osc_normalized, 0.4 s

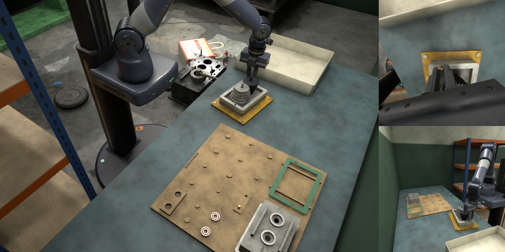R 460 285 84, 1 -1 -100, 100 9 1, 14. Base. Camera 800 -662 811, -39 56 -73, 82 58 0

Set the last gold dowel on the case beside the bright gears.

[-0.026, -0.209, 0.428, -0.030, 0.009, 0.026, 0.75, 0.000, 0.000, 0.000]
